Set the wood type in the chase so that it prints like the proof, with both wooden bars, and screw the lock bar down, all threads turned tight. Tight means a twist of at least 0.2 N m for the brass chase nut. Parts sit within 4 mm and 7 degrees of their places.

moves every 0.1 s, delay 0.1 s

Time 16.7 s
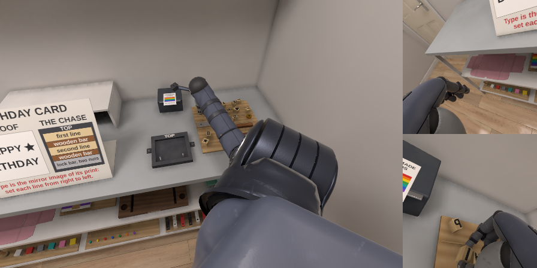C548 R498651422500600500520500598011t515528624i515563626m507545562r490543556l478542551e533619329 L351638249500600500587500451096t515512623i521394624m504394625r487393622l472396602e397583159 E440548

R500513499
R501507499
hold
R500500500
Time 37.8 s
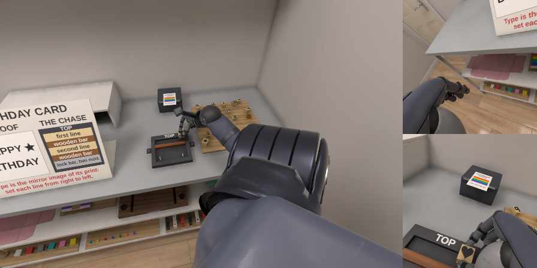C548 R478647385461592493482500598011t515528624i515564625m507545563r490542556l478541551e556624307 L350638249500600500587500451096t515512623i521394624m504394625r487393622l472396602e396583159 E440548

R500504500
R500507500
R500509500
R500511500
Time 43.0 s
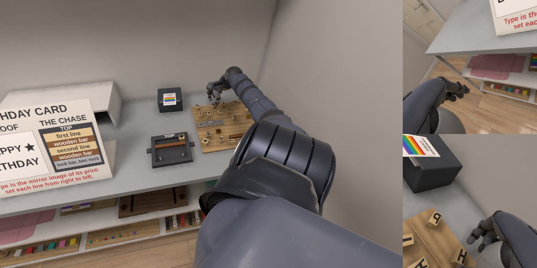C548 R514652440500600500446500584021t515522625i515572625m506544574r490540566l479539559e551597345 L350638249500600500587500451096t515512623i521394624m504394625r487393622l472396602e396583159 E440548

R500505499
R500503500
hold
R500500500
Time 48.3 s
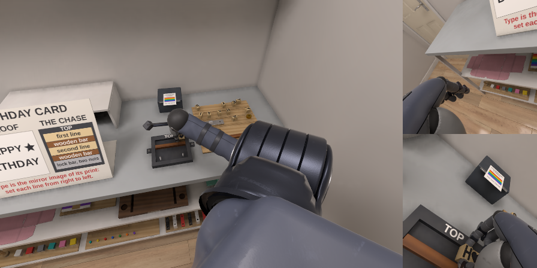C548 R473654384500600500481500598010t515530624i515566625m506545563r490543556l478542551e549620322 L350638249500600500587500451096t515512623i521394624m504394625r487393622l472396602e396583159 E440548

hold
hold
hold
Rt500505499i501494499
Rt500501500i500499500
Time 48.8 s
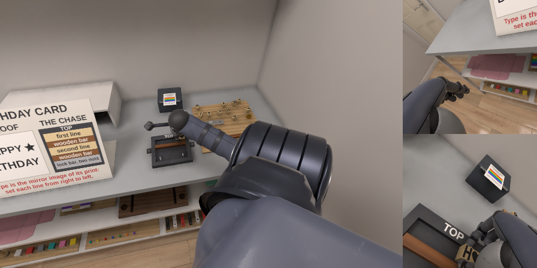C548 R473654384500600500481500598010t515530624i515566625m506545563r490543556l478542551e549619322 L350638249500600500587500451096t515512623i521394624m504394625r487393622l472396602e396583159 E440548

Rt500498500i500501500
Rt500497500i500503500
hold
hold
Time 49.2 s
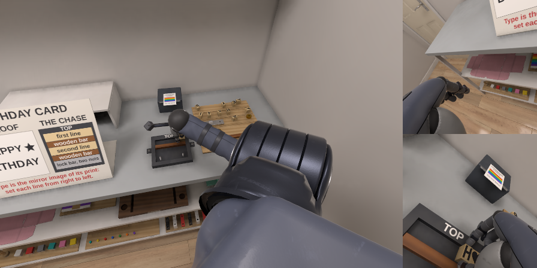C548 R473654384500600500481500598015t515527624i515569625m506545563r490543556l478542551e549619322 L350638249500600500587500451096t515512623i521394624m504394625r487393622l472396602e396583159 E440548

Ri500499500
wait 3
R500493500t500496500i500503500m500499503r500498502l500499501
R501486502t500495500m500498507r500499504l500499503
R504482513m500498507r500498507l501497504
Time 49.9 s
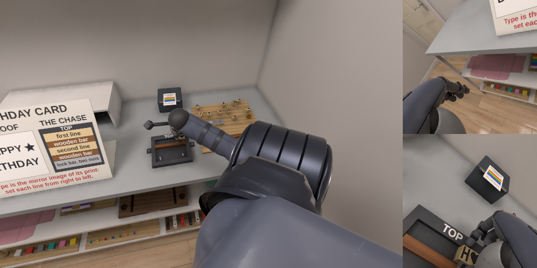C548 R473651384500600500481500598018t515524624i515570625m506544566r490542558l478541552e549619323 L350638249500600500587500451096t515512623i521394624m504394625r487393622l472396602e396583159 E440548

R509482525500499500500i499502500m500500506l501499505
R516486535500498500500m500501505r500500504e507484519
R523489542500497500500i500501500m500500502r500500502l500500503
R528491544500497500500m500500502r500500502
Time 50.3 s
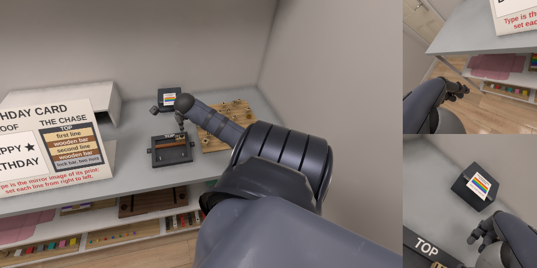C548 R480645399500600500478500598021t515522624i515572625m506543573r490541564l479539557e552612330 L351638249500600500587500451096t515512623i521394624m504394625r487393622l472396602e396583159 E440548

R530492542500497500500l500500502
R532494540500497500500r500499501
R534496539500497500500r500499501
R536498538501497500500m500500501
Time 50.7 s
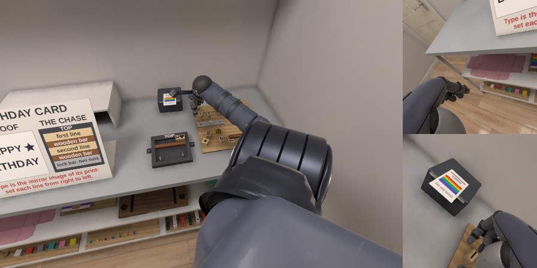C548 R494642417500600499473501596021t515522624i515572625m506543574r490540566l478539559e556605336 L350638249500600500587500451096t515512623i521394624m504394625r487393622l472396602e396583160 E440548

R537499537501497500500
R538501535501497500500
R539502532501498500500
R540504529500498500500
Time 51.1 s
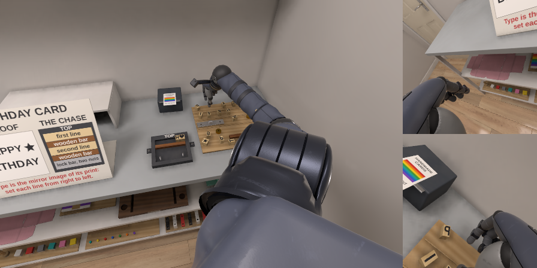C548 R511643433500600500469500595021t515522624i515572625m506543574r490540566l478539559e558599340 L350638249500600500587500451096t515512623i521394624m504394625r487393622l472396602e396583159 E440548

R539505525500498500500
R532506518501498500500
R524507511
R515507506
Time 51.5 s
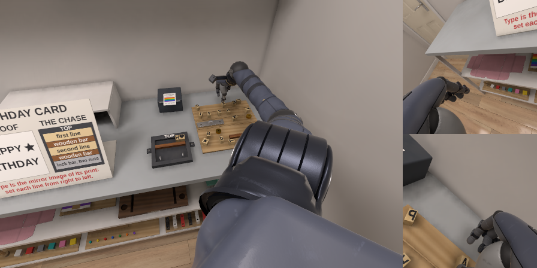C548 R525645442499600500466500594021t515522624i515572625m506543574r490540566l478539559e558595343 L350638249500600500587500451096t515512623i521394624m504394625r487393622l472396602e396583159 E440548

R508506503
R504504501
hold
hold
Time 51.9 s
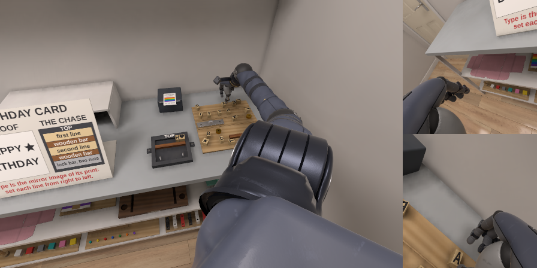C548 R527647443500600500467500594021t515522624i515572625m506543574r490540566l478539559e557595344 L350638249500600500587500451096t515512623i521394624m504394625r487393622l472396602e396583159 E440548

R499507499
R499513499
R499513499
R500511500
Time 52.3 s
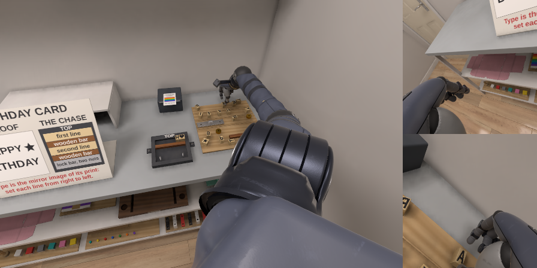C548 R527651442500600500467500594021t515522624i515572625m506543574r490540566l478539559e556596343 L350638249500600500587500451096t515512623i521394624m504394625r487393622l472396602e396583159 E440548

R500509500
R500506499
R500503499
hold
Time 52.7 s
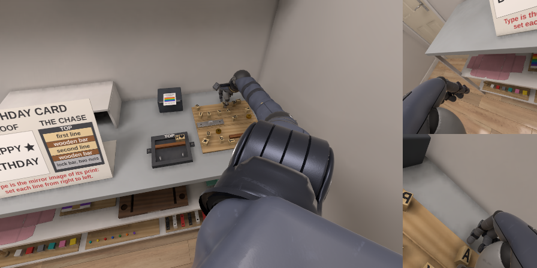C548 R527655442500600500467500594021t515522624i515572625m506543574r490540566l478539559e555597343 L350638249500600500587500451096t515512623i521394624m504394625r487393622l472396602e396583159 E440548

hold
Rt500504500i499496500
Rt500505500i499495500
Ri500494500
Rt500504500i500494500
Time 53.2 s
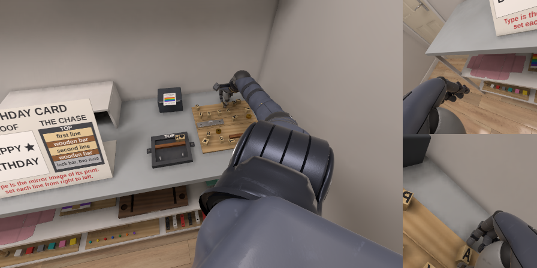C548 R527655442500600500467500594015t515526624i515569626m506543574r490540566l478539559e555597343 L350638249500600500587500451096t515512623i521394624m504394625r487393622l472396602e396583159 E440548

Rt500504500i501494500
Rt500504500i501494500
Ri501495498m500500499
Rt501507498i501492497m500500497r500501498l501500498
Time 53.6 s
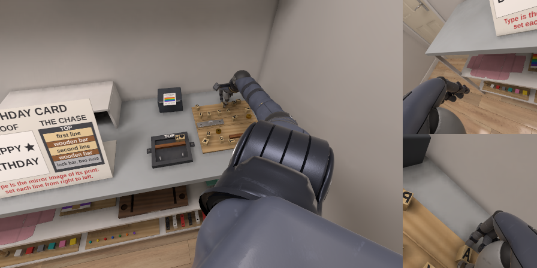C548 R527654442500600500467500594012t515527625i515564626m506543574r490540566l478539559e555597343 L350638249500600500587500451096t515512623i521394624m504394625r487393622l472396602e396583159 E440548

Rt501512496i501489496r500500497
Rm500500497r500500497l501500497
R500500500t501512497i501489497m500500497r500500497
Ri502489497m500500497r500500497l500500498
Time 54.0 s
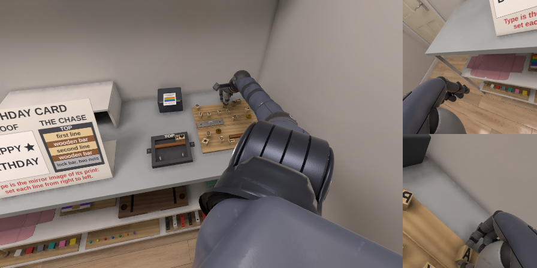C548 R527654442500600500467500594010t515528624i515564625m507543570r490540562l479539556e555597343 L350638249500600500587500451096t515512623i521394624m504394625r487393622l472396602e396583159 E440548

Rm500500497r500500497l500500498
R500499500
R500492500m500500497r500501497l500501498
R499484499
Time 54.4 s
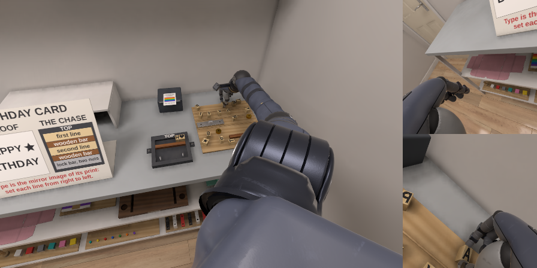C548 R527653442500600500467500594010t515528624i516564625m507543567r490540559l479540554e555597343 L350638249500600500587500451096t515512623i521394624m504394625r487393622l472396602e396583159 E440548

R493479492m500500497r500501498l500501498
R485477484
R474481474500502500500m500501498r499501498l500501498
R466486466499503500500
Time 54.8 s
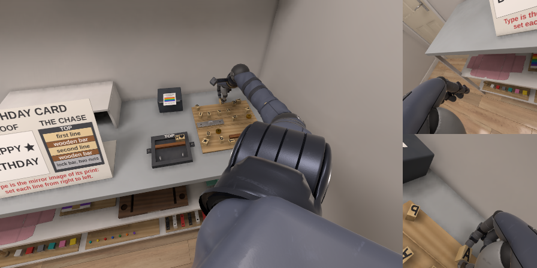C548 R520644436500600501468499595011t515528624i516564625m507544564r490541557l478541552e561598339 L350638249500600500587500451096t515512623i521394624m504394625r487393622l472396602e396583159 E440548

R462491462499502500500
R461494462499502500500m500501499r500502499
R461496461499503500500e499511490
R461497462500503500500
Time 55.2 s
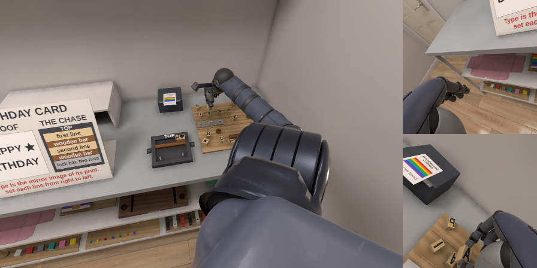C548 R506641421500600500471500596011t515528624i516564625m507545563r490543556l478542551e562602335 L350638249500600500587500451096t515512623i521394624m504394625r487393622l472396602e396583160 E440548

R461499462500503500500
R461500462499503500500
R462502462499503500500
R462504462
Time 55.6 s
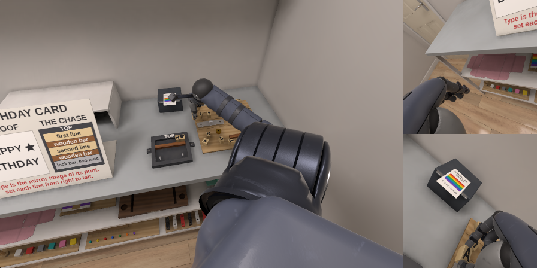C548 R487641401500600501477500597011t515528624i516564625m507545562r490543555l478542551e557610331 L350638249500600500587500451096t515512623i521394624m504394625r487393622l472396602e396583160 E440548

R463506463499502500500
R465507465499503500500
R471507472
R479508480
